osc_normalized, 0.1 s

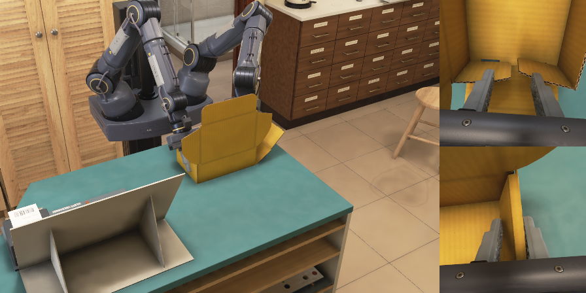R 550 -63 917, 58 3 -81, 1 -100 -2, 25. L 519 145 961, 1 0 -100, -100 -1 -1, 44. Base. Camera 1795 -643 1884, -74 40 -54, 47 88 2

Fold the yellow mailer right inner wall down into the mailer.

[0.001, -0.003, 0.001, -0.010, -0.001, 0.005, 0.73, 0.000, 0.000, 0.000, 0.000, 0.000, 0.000, 0.19, 0.000, 0.000, 0.000]
